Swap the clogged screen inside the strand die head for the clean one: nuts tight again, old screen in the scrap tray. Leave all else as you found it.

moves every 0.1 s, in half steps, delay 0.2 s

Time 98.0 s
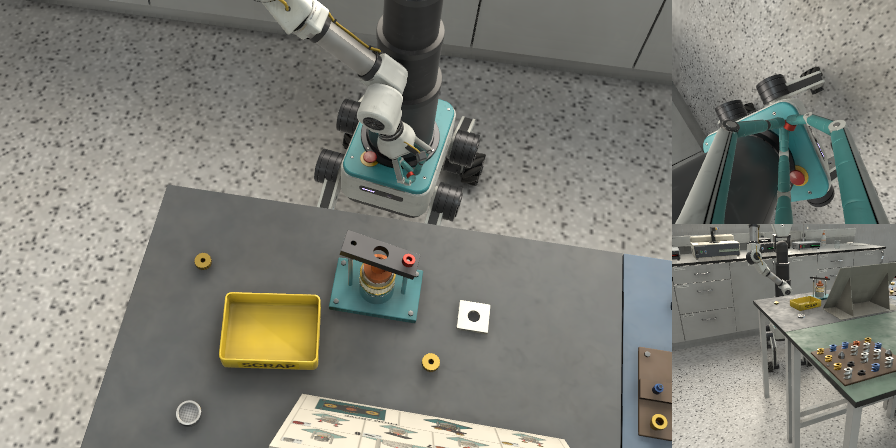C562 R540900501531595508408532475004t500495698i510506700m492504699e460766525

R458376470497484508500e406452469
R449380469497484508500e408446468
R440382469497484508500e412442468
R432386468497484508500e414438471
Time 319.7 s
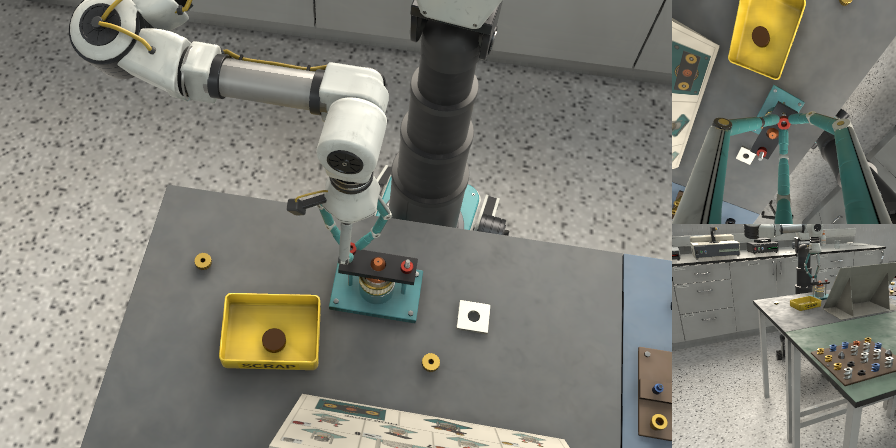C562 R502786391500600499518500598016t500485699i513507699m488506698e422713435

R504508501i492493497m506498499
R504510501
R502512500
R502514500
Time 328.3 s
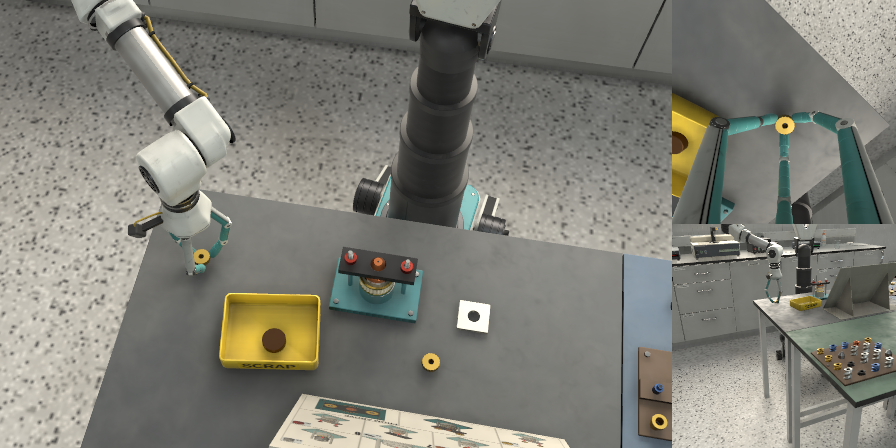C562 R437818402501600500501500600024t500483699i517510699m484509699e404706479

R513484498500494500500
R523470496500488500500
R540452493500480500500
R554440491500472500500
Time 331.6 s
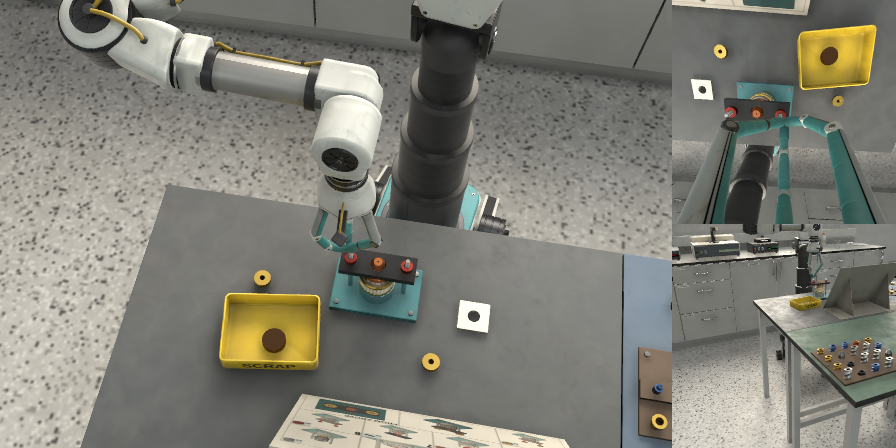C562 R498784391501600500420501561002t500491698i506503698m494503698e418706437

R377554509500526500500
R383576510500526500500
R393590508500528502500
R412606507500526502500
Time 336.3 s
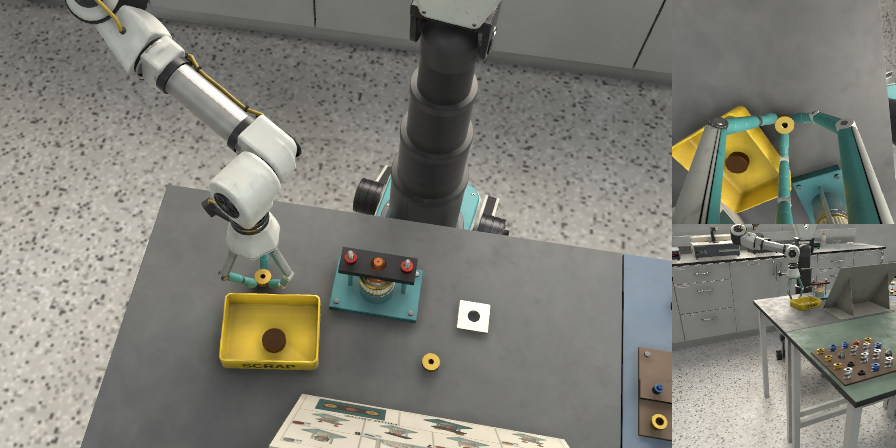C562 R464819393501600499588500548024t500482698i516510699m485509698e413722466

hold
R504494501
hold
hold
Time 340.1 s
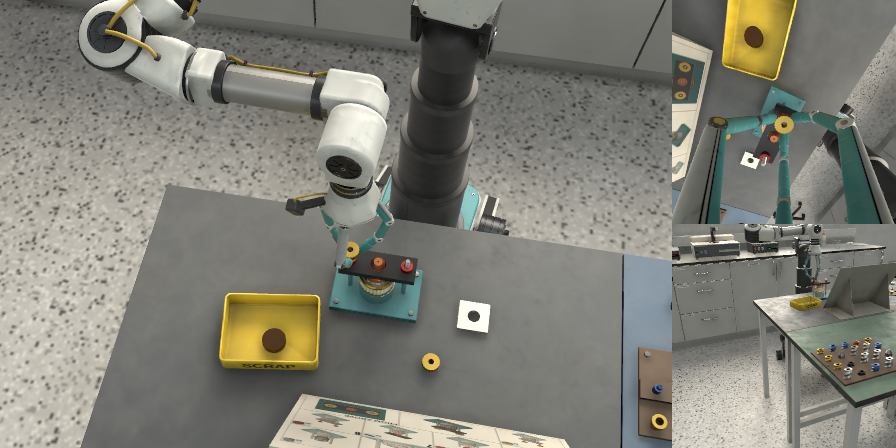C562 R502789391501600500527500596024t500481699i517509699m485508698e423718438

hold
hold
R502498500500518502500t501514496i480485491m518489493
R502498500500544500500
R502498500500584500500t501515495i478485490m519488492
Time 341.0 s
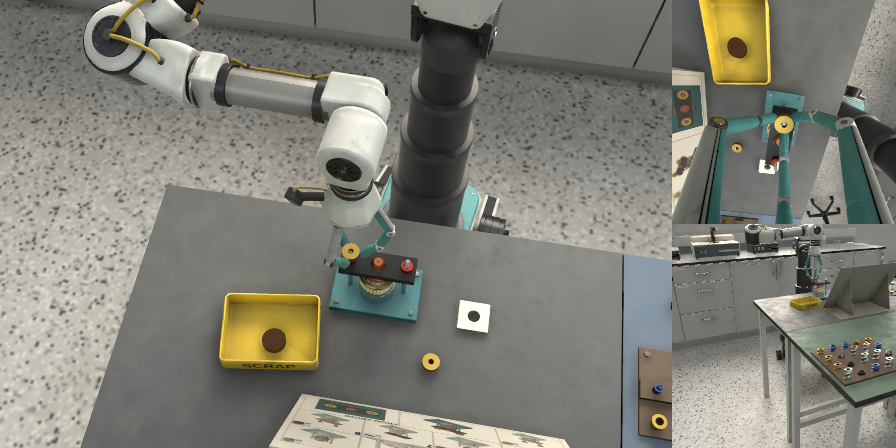C562 R503790391501600499567500574024t500481699i517509699m485508698e425723439

R502500502502666500500t501516495i478486491m519489492
R502500502500666500500t501518494i476485489m521487491e513538520
R502500502500666500500t501516495i479486491m519489492e507524516
R503498505500666500500t501517494i476485489m521487491e502512511
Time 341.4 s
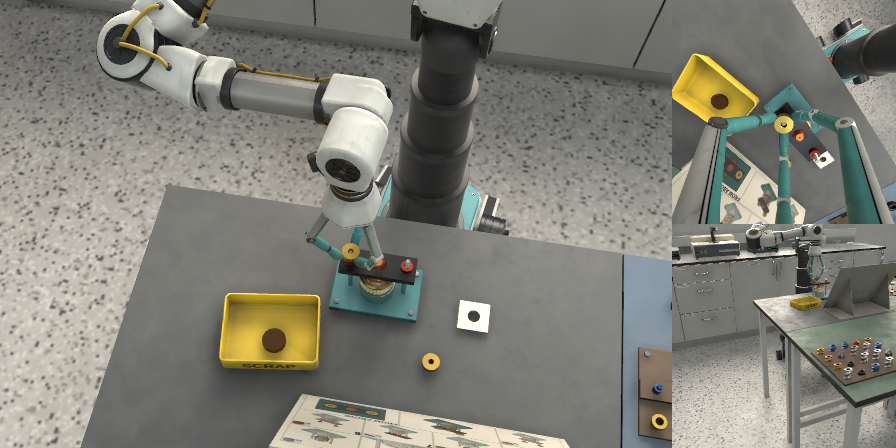C562 R502790391501600500600499496024t500481699i517509699m485508698e428730442

R503498505502666498500t501518494i475484489m522486490e501508508
R504498503502666498500t501518494e497498504
R504498503500666498500t501518494e499502504
R506498503500664500500t501518494e496494501
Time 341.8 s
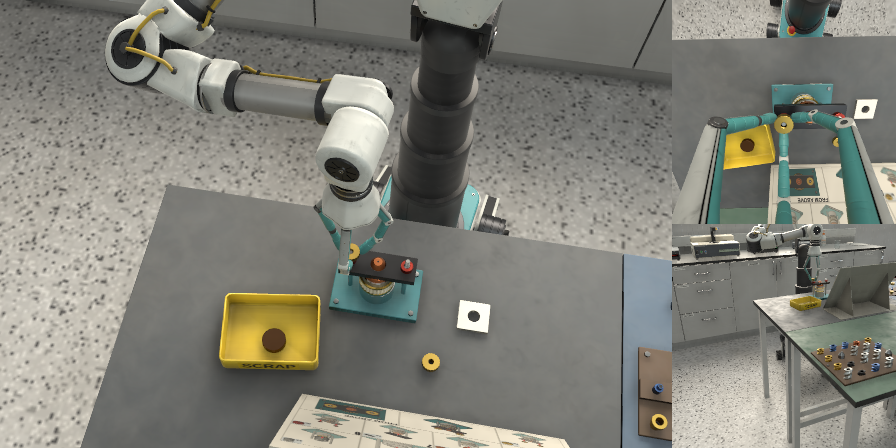C562 R502790391501600500559499419024t500481699i516509699m485508698e429732443

R506498503500664500500e495498503
R506498503500666498500e498496502
R506498501500666498500e499504506
R506498501500666498500e499502504
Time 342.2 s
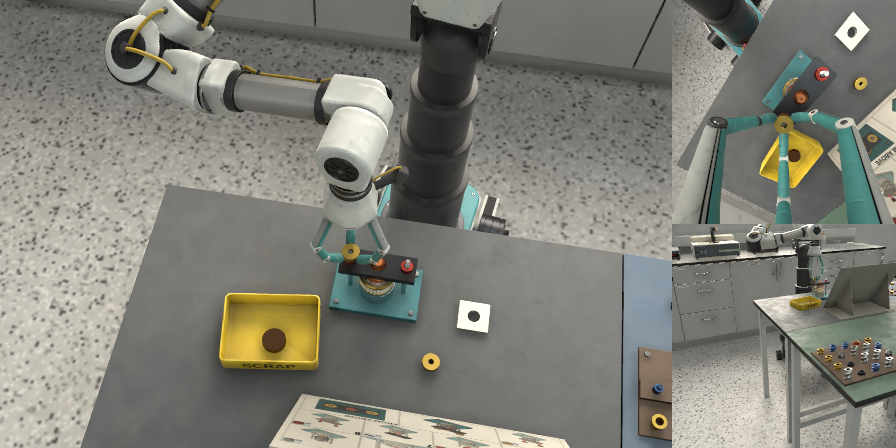C562 R502790391500600499474500403024t500481699i516509699m485508698e429732443

R506498501500658498500
R506498501500616500500e505512509
R506498501500568500500
R506498499
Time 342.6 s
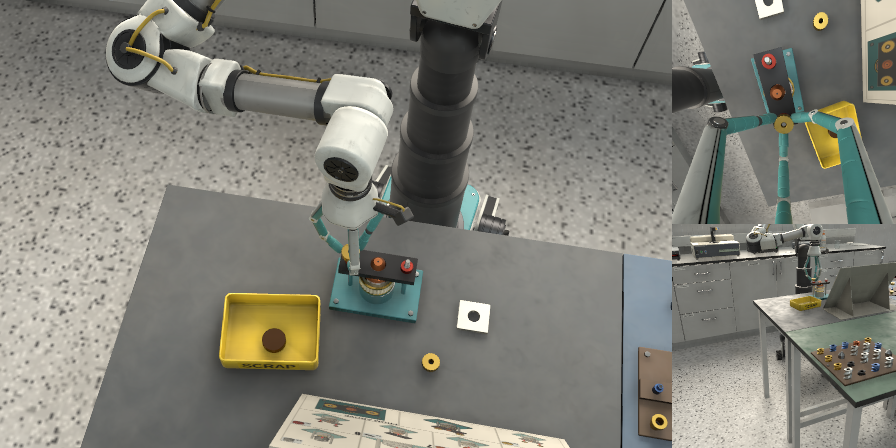C562 R502790391500600500409500458024t500481699i516509699m485508698e429734444

hold
hold
hold
Rt501513496i481487492m517489493
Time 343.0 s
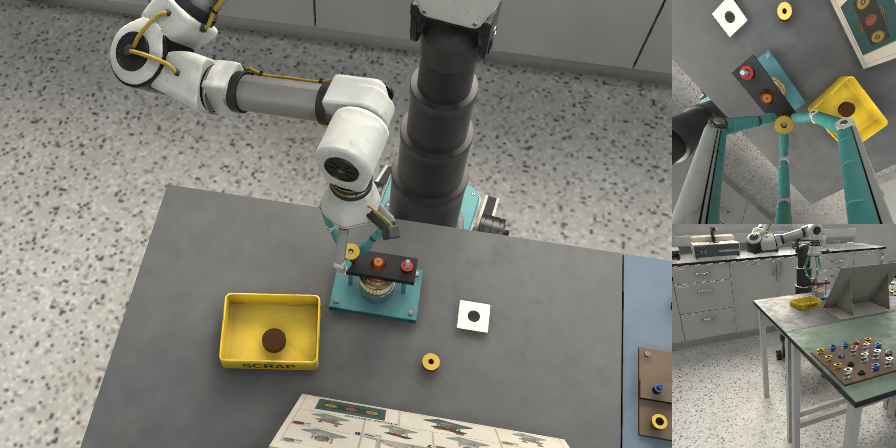C562 R502790391500600500403500477024t500481698i516509699m485508698e430734444

R506498499500488500500t500504499i494495498m506496498
R506498499500448500500t500499500i501500500m499500500
R504498499498402500500t500499500i501500500m499501500
R504498501498364500500t500498500i502500500m499501500
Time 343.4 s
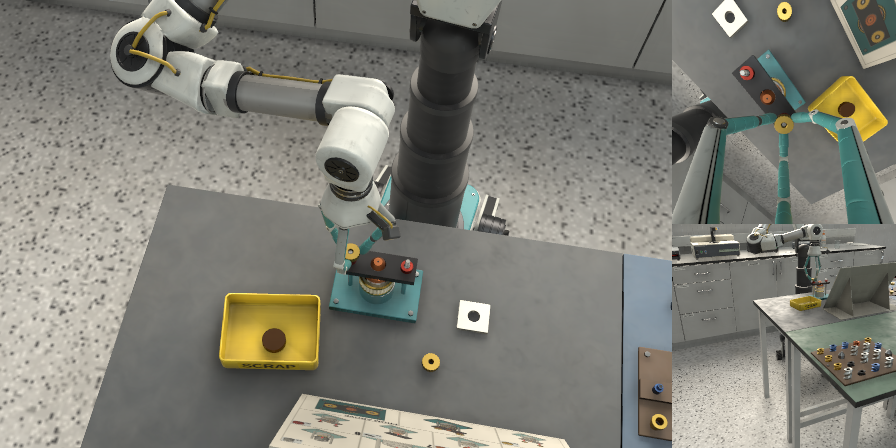C562 R502790391500600500404500471026t500481699i517511699m484509699e430734444

R502498500498346500500t500497500i502501500m500501500e470446485
R502498500500338500500t500496500i503502500m499502500
R502498500500336500500t500498500
R502496500500334500500
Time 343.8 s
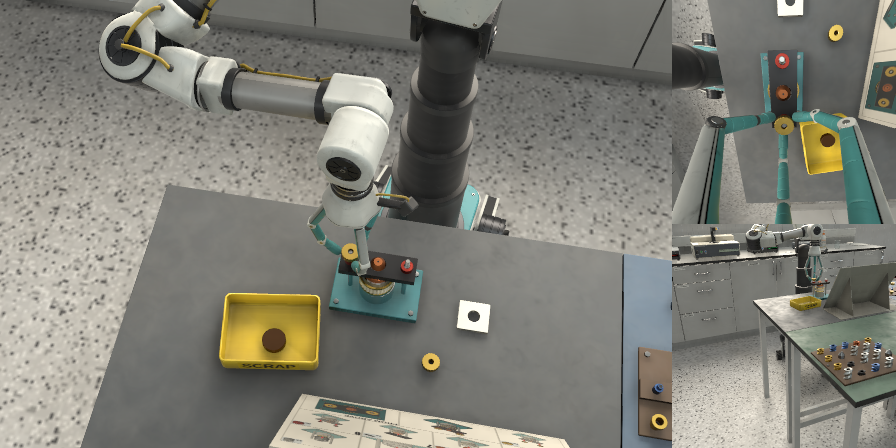C562 R502790391500600499451499413032t500477699i520511699m481510699e426727441

R502496502500334500500t500499500i501500500m498501500
R502496502500334500500i501501500m498501500e482448485
R502498502500334502500t500498500m498501500
R502498500500334502500t500499501i501501501
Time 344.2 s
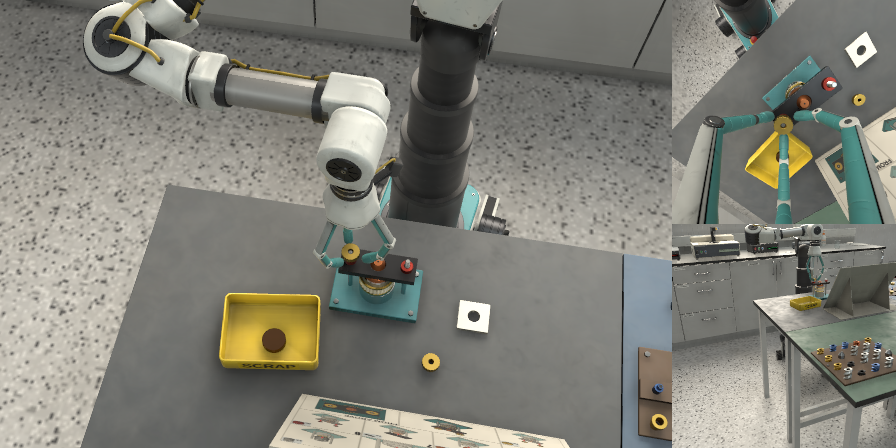C562 R502790391501600500538499407036t500475699i521512699m479512699e424719438

R502498500500334500500t500499501m499501501
R502496500500334500500i501500500e488450486
R502496500500334500500m499501500
R502496500498334500500
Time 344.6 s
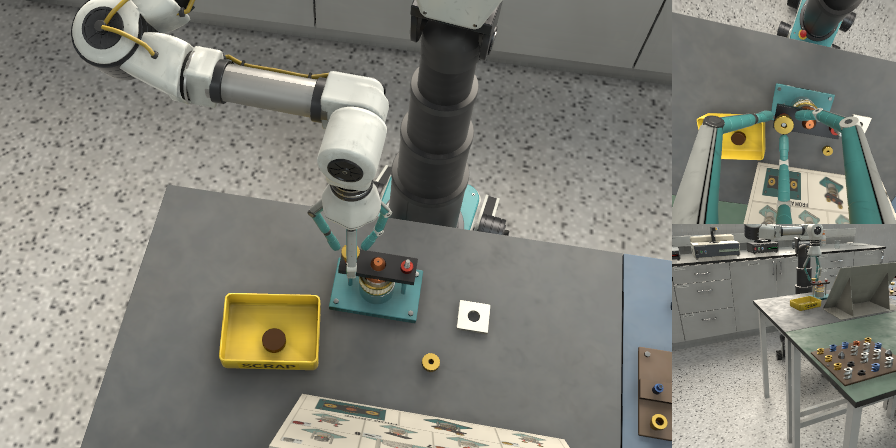C562 R502790391501600500596499472039t500474700i523513700m478513700e422712435

R502498502498334500500
R502498502498334500500
R502498502500334502500e496454485
R502498500500336502500
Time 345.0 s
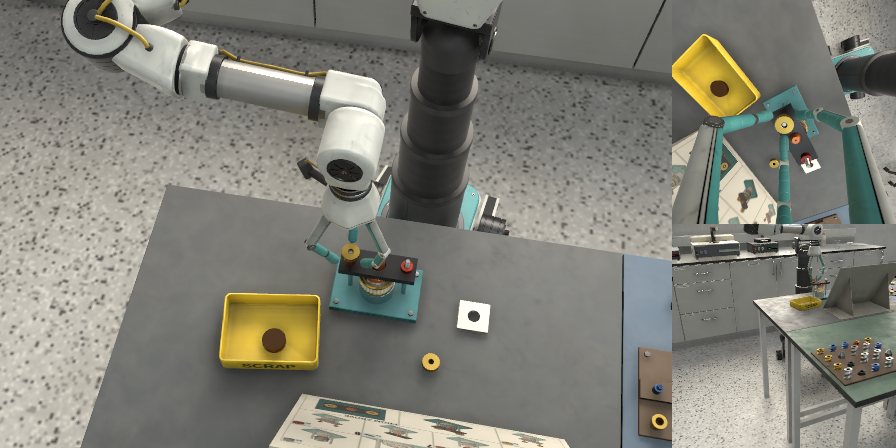C562 R502790391501600500582499558040t500474700i523513699m477513699e421705433

R504496501498336502500
R502496500498334500500
R502496502498334500500t500502500i498499500m502499500
R502498502500334502500t500504499i496498499m504498499e500454486
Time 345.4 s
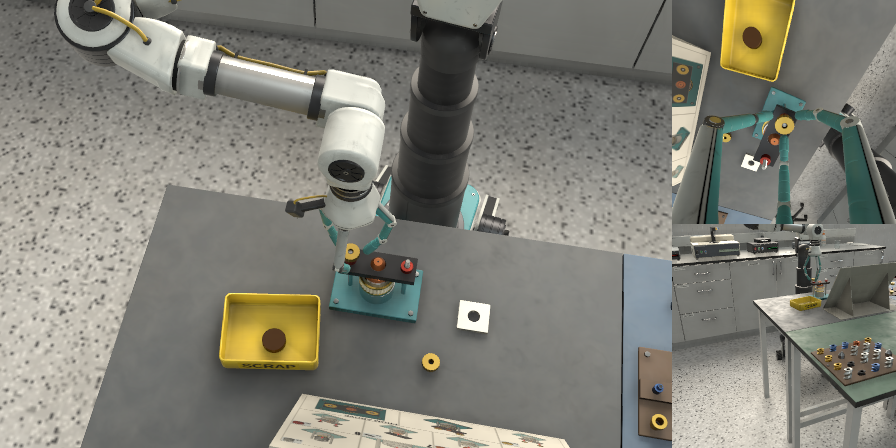C562 R502790391501600499506500600040t500474700i523513699m477513699e421698430

R502498502500342502500t500510497i489494497m511493497
R502498500500382502500t500504500i497499500m503498500
R502498500500426500500t500502501i498499501m502499501
R502498500500462500500t500502500i497497500m505499500
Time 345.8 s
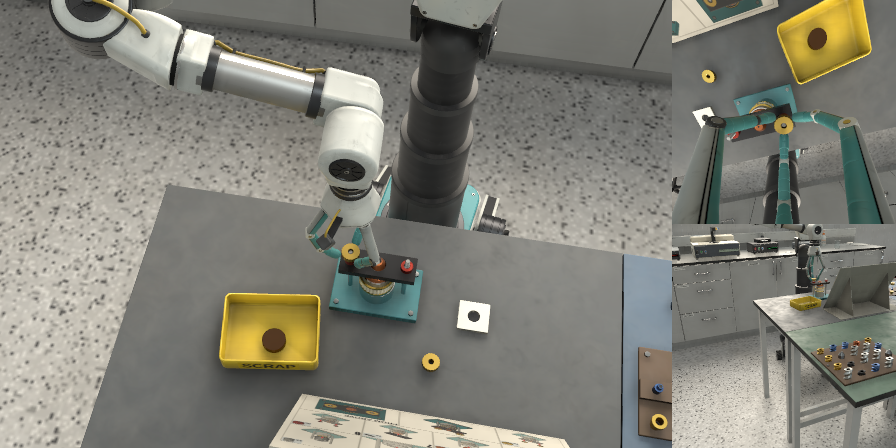C562 R502790391500600500430500571027t500480698i517510698m482509698e422692427

R502498500500490500500t500510496i486491495m516492495
R502498500500540500500t500515494i481489492m522489491
R504498501500592500500
R502496502500634500500t500510497i486493495m516491494
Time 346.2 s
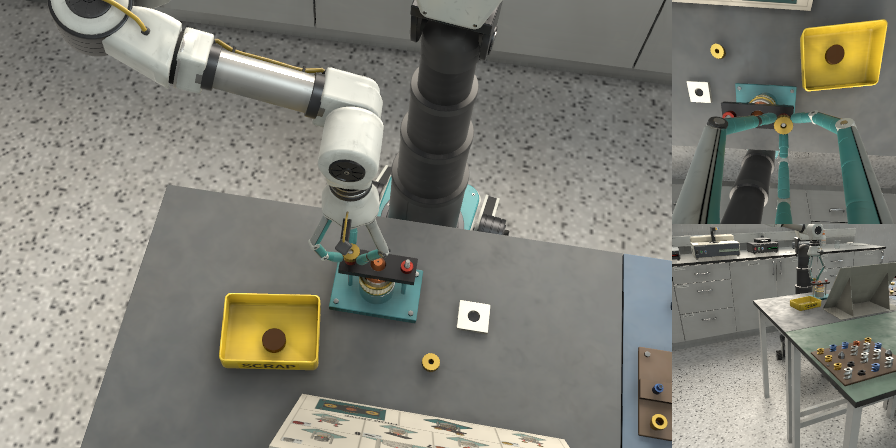C562 R502790391500600500423500563025t500481698i516509698m483510699e422691427

R502496500500654500500m515489494
R502496500500660500500e493536519
R502498500500662500500t500511496i484493494m516488493
R502498500500664500500t500513496i481491493m519487492
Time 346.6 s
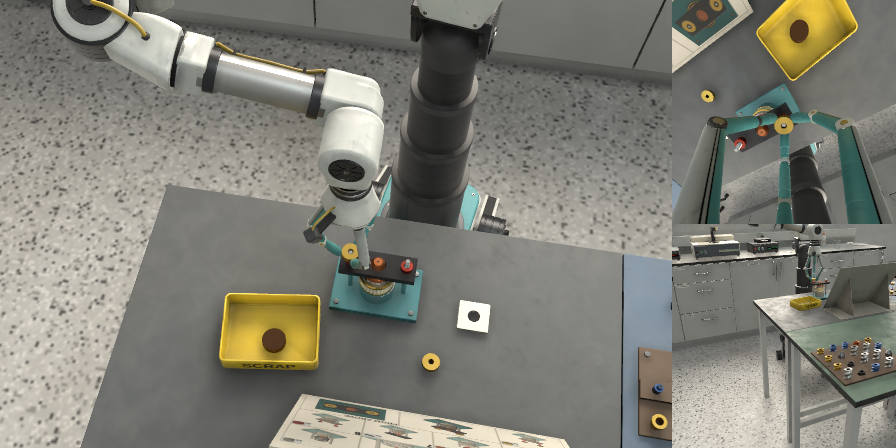C562 R502790391501600500487500599025t500482698i516509698m484510699e421697429

R502498500500664500500t500511496i484493494m516489493
R502496500500664500500t500513496i481491493m519487492
R502496500500664500500t500515495i478490491m521486490e499538520
R502496500500664500500t500516495i477489491m523485490
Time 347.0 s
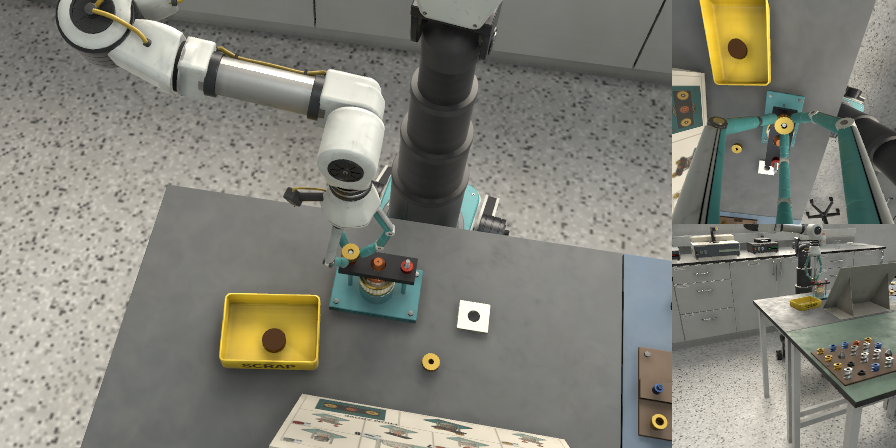C562 R502790391500600500568500573024t500482698i516509698m484510699e421704432

R502496500500664500500
R504498501500664500500t500513496i479491492m520486491
R504498501500664500500t500515495i476490491m523485490e503540519
R502498500500664500500t500512496i480492493m519487492
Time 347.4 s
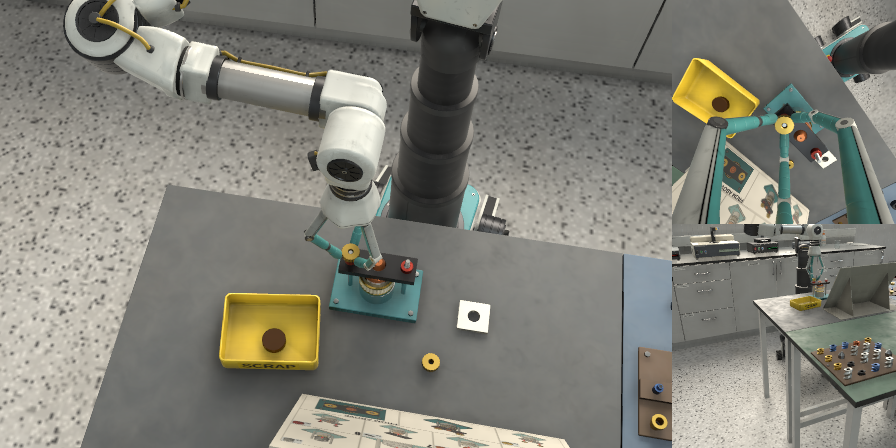C562 R502790391500600500600500493024t500482698i516509698m484510698e422710434

R502496500500664498500t500510497i483494494m517489493
R502496500500664498500t500512496i480492493m519488492
R502498500500664500500t500515495i478491492m522486490
R502498500502664500500t500513496i480493493m519488492e509540520
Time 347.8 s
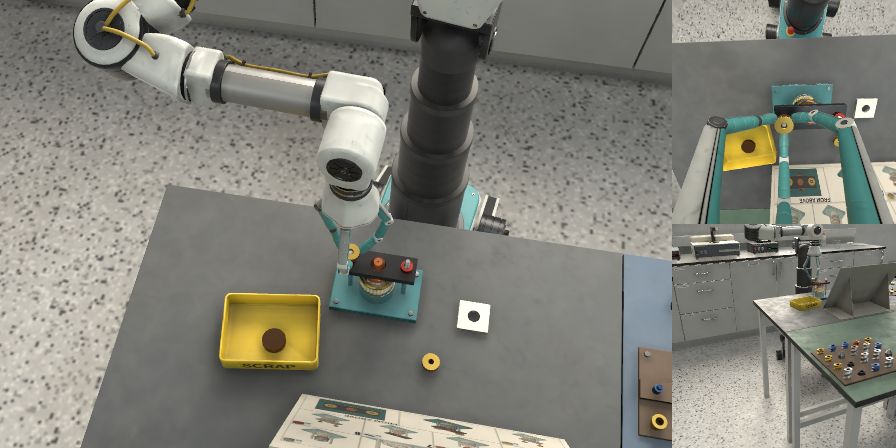C562 R502790391501600500558499418025t500482698i516509698m484510698e423717437

R502498500502664500500t500515495i478492492m522486490
R502498500500664500500t500516495i476491491m523486490
R502498500500664500500
R502496500500664500500
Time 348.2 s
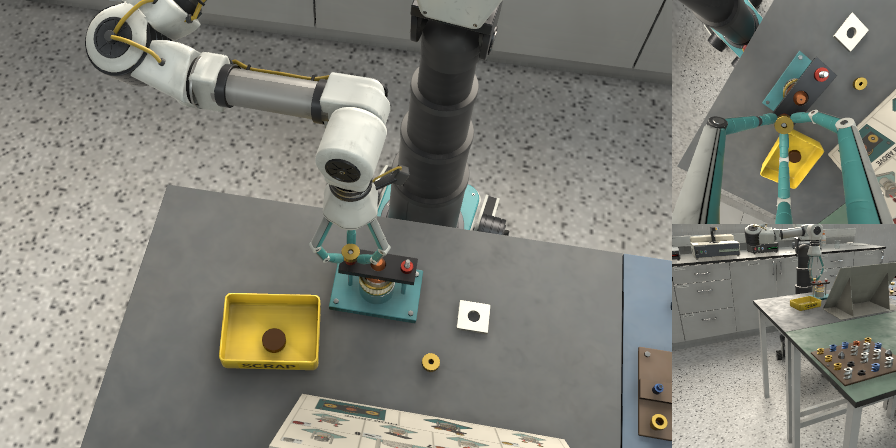C562 R502790391501600500473500404024t500482698i516509698m484509698e425724440

R502496500500664500500e518546523
R502498500500664500500
R502498500500656500500
R502498502500614500500i478491492
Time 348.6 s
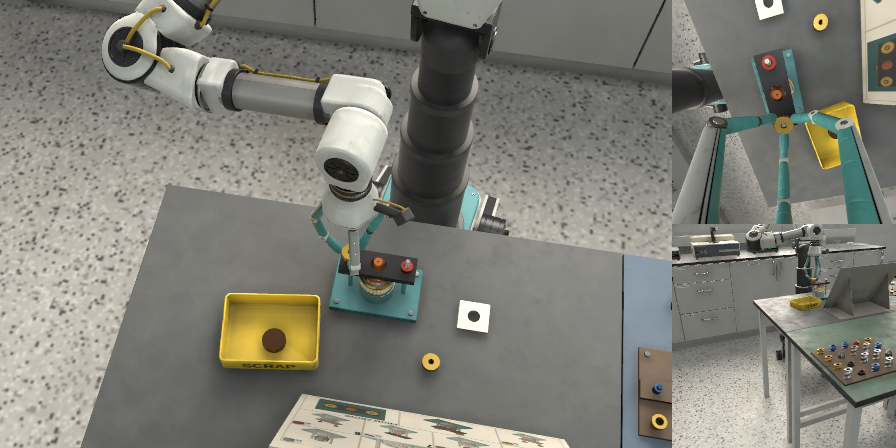C562 R502790391501600499408500460024t500482698i515509698m484510698e429732443

R502496502500568500500
Rt500510497i486496495m516489493
hold
hold
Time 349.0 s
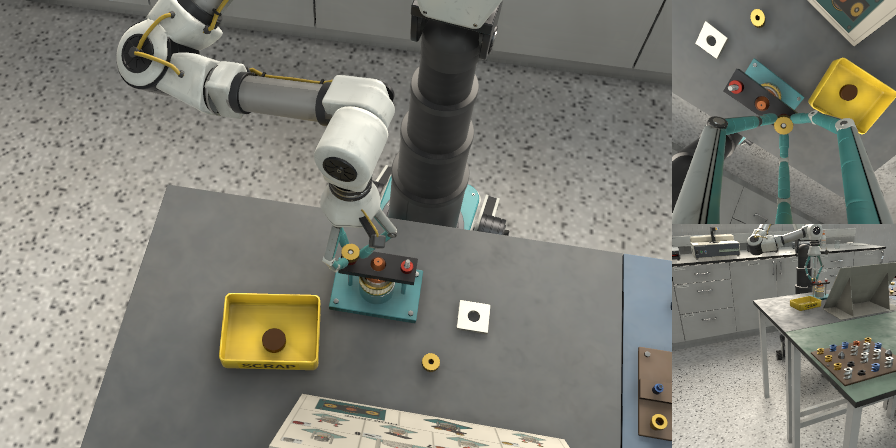C562 R502790391501600499400501509024t500482698i515510698m484510698e431737446

hold
R502498500500498500500t500508498i489496497m512492495
R502498500500492500500t500503499i496499499m504497498
R502498500500466500500t500499500i501500500m499500500
R502498502500434502500t500499500i501501500m499501500e482470489
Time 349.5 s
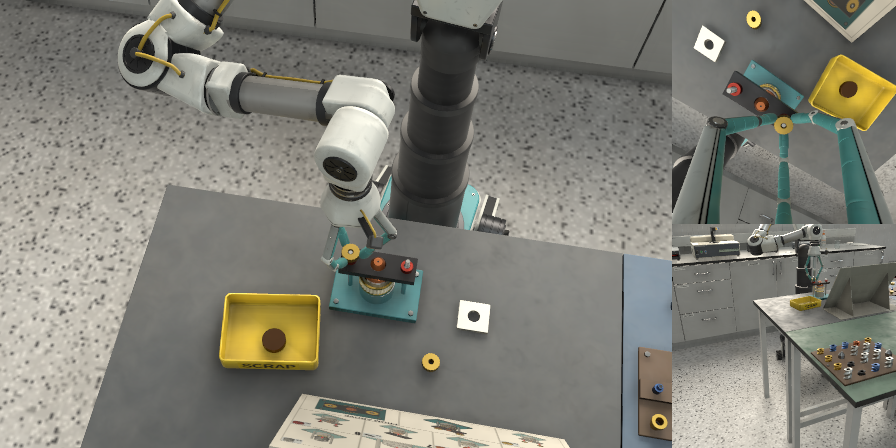C562 R502790391501600499400501509025t500481698i515510698m483510698e431737446

R502498502500394502500t500498500i502501500m499501500
R502496502500366500500t500498500i502501500m499502500
R502498502500348500500t500497500i502501500m498501500
R504498501500340500500t500499500
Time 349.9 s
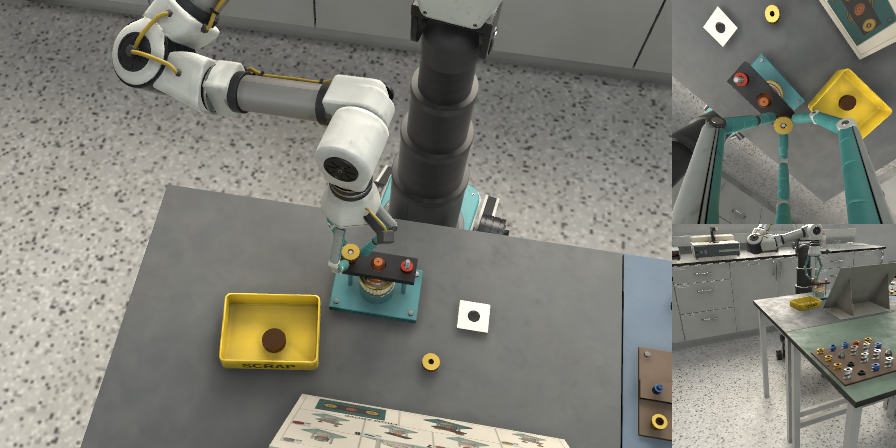C562 R502790391500600499404500472030t500479698i517511699m481510698e429732443

R504498501500336500500t500499500i503501500m498501500e475446481
R502498500500334500500t500498501i503501501m498501501
R502498502500334500500i503501501m498502501
R502498502500334500500t500498501
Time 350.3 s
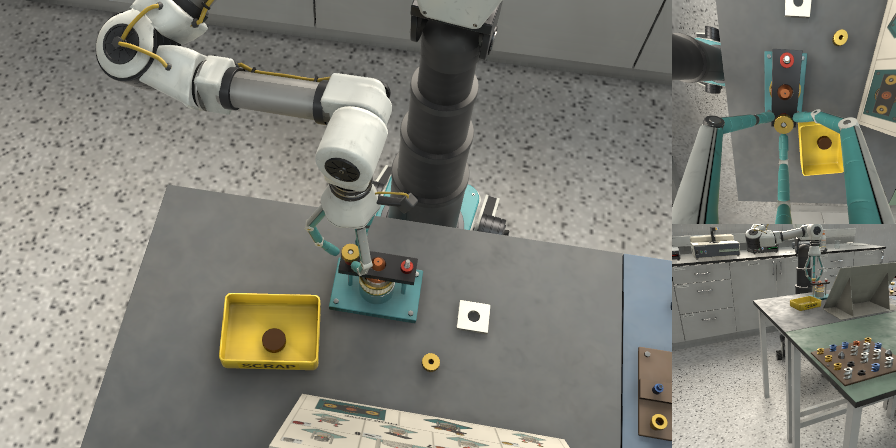C562 R502790391501600499458500409035t500477698i520512699m479512699e425724440

R502498502500334500500i501500500e482448485
R502498500498334502500t500499500
R502498500498334500500
R504498501498334500500
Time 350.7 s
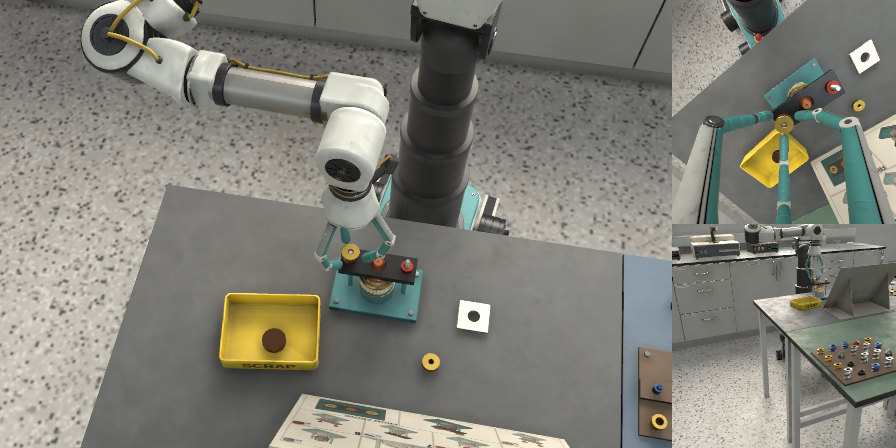C562 R502790391501600500545500411039t500474699i522513700m477513699e423717437

R504496501500334502500
R504496501500334502500e491452484
R504498501500334502500
R502498502500334502500
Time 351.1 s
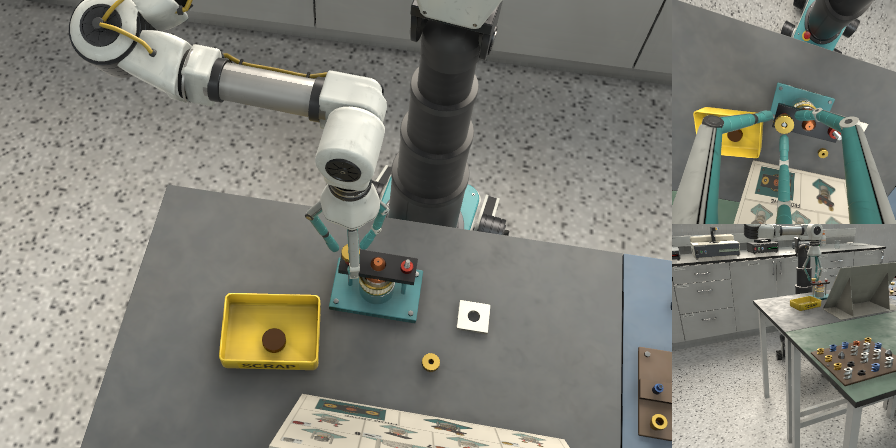C562 R502790391501600499598499480039t500474699i522513699m477513699e422710434

R502498502500334500500
R502498502500334500500
R502498500500336500500e496456487
R502498500498336500500
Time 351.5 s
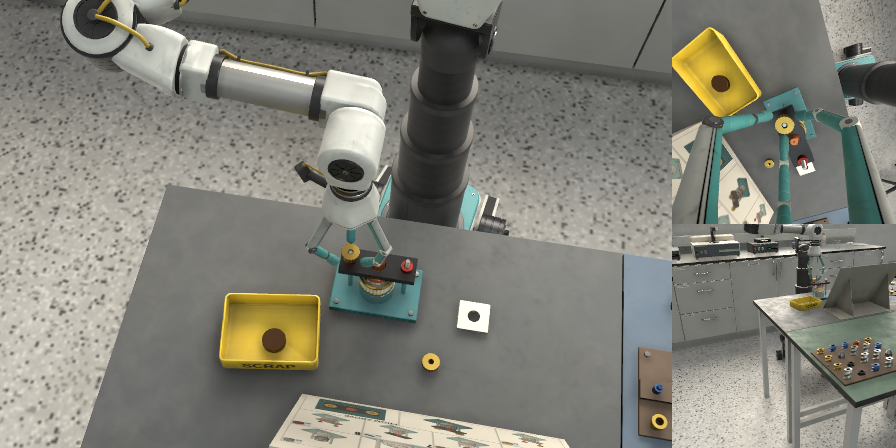C562 R502790391501600500577500564039t500474699i522513699m477513699e421703432

R502498500498334502500
R502498502498334500500t500502500i498499500m502499500
R504498503500334502500t500505499i494496498m506496498e500454486
R502496502500342502500t500502500i498499500m502499500
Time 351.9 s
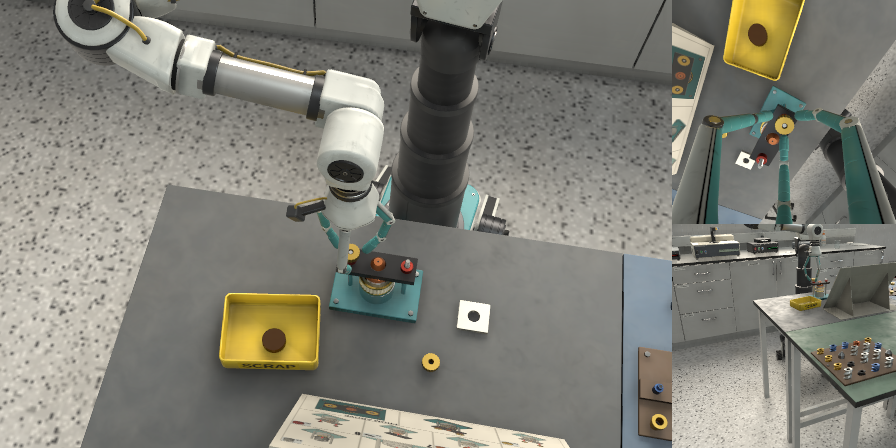C562 R502790391501600499498501600039t500474699i522513699m477513699e421697429

R504496501500382500500t500504500i496498500m504498500
R502498500500426500500t500503501i498499501m502499501
R502498500500462500500t500504500i496498500m503498500
R502498500500490500500t500504500i501500500m504498500
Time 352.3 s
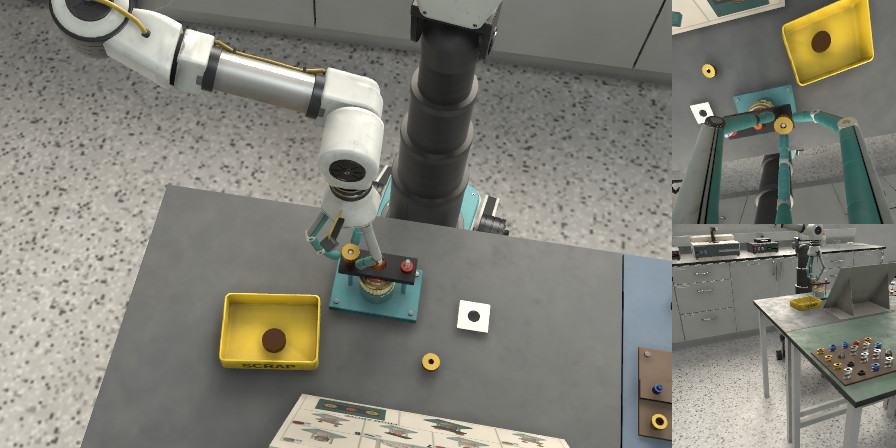C562 R502790391500600500428501570030t500478699i518510699m482511699e422691427

R502498500500540500500t500504499i496497499m505497499
R502498500500592500500t500512496i486491495m515492495
R502498502500634500500t500514495i480489493m519489493
R502498502500654500500m518488492
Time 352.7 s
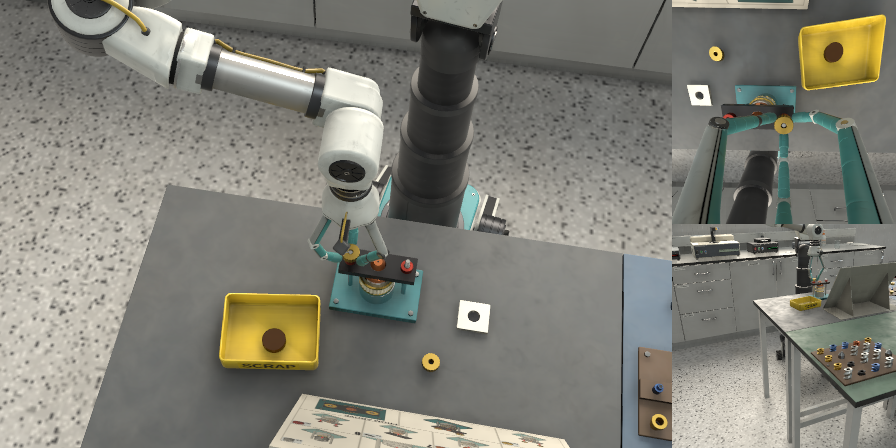C562 R502790391501600500428501570027t500481700i517510699m483511700e422692427

R502498502500660500500m517487493e493536519
R504498501500662500500t500515495i479491492m519485491
R504498501500664500500t500517494i476489490m521484490
R504498501500664500500t500519493i474488489m524482489
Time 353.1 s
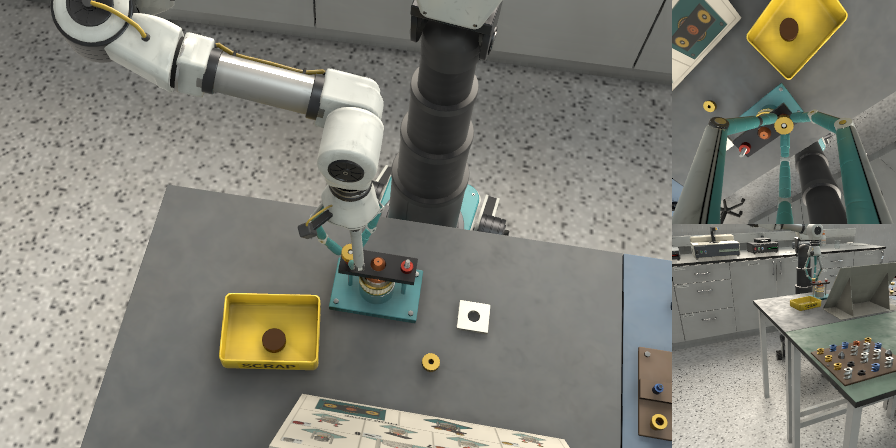C562 R502790391501600500501500600024t500482699i516508699m484511699e421698430

R502498500500664500500
R502498500500664500500
R504498501500664498500i474488489e498538522
R504498501500664498500
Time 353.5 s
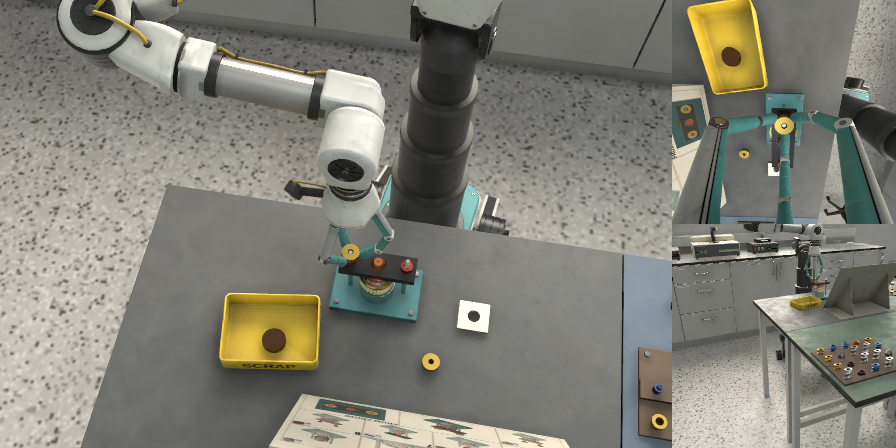C562 R502790391500600499578500563024t500482698i516509699m484511699e421705432

R502498500500664500500t500516495i476490491m521483491
R502498498502664500500t500518494i473489489m523481489
R502498498502664500500
R502498498500664500500e504540521
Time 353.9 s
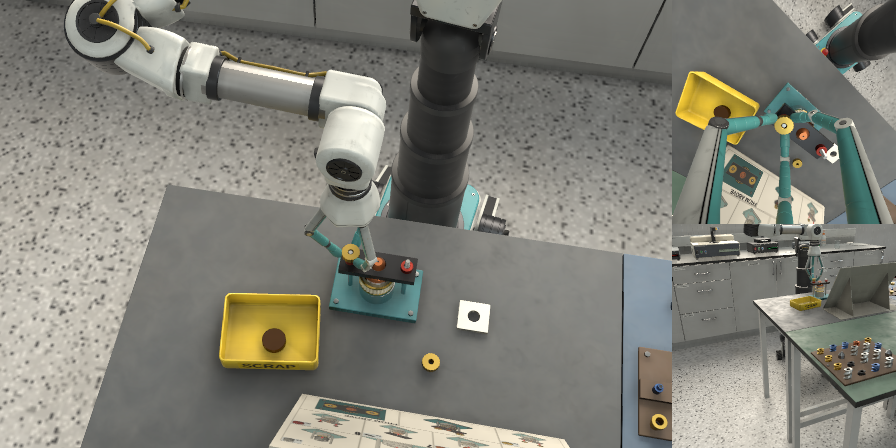C562 R502790391501600499598499479024t500482698i516509699m484511699e422712435

R502498498500664500500
R502498498500664500500
R500498500500664500500
R500498500500664500500e508544524
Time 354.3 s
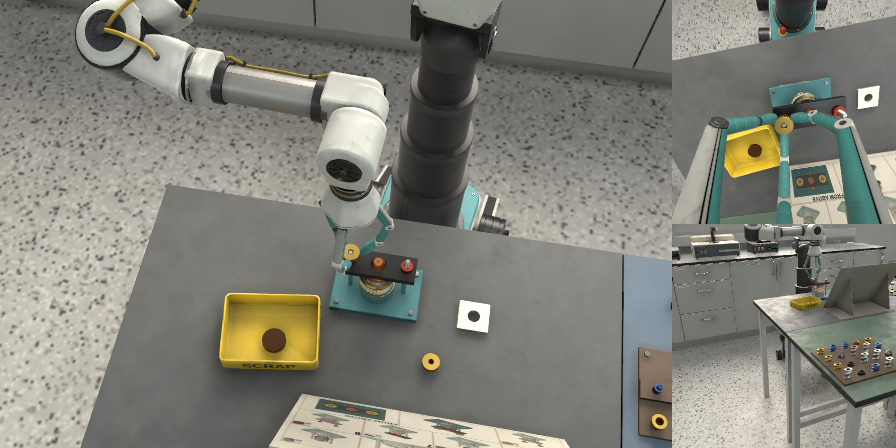C562 R502790391501600500546500411024t500482698i515509699m484510699e424719438

R500498500500664500500
R500498500500664500500
R500498500500664500500
R500498502502664500500e518546525
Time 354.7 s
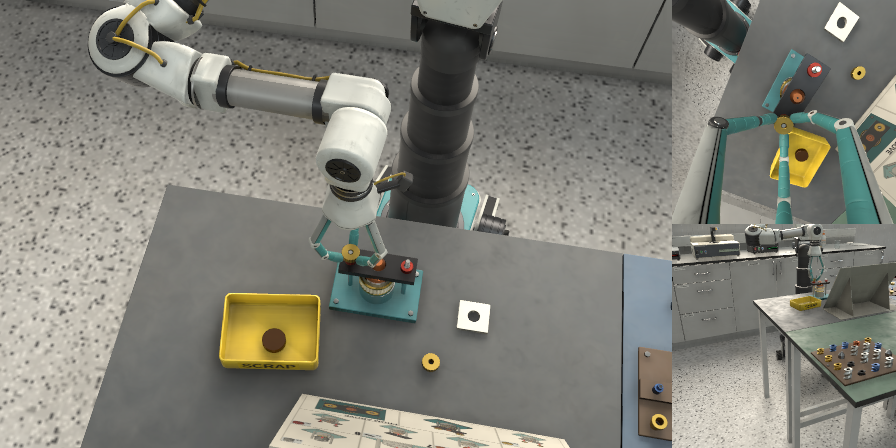C562 R502790391501600500460500408024t500482699i515509699m484510699e426726441

R502498502502664500500
R502498502502656500500
R502498502500616500500
hold
